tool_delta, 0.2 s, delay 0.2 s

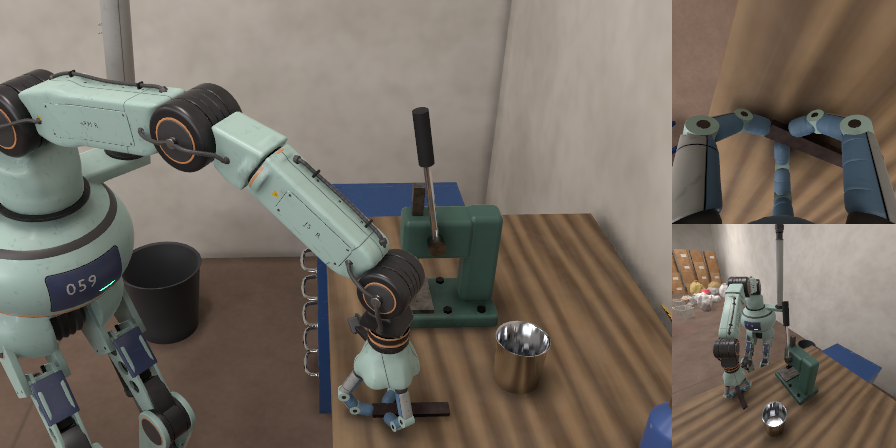R 75 827 773, 0 100 1, 100 0 0, 22, tips 0 -24 130, 16 6 129, -16 7 131. Camera 825, 0 53 85, 100 0 0

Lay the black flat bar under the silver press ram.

R500495457500500500485t500509496i481496489m521492483
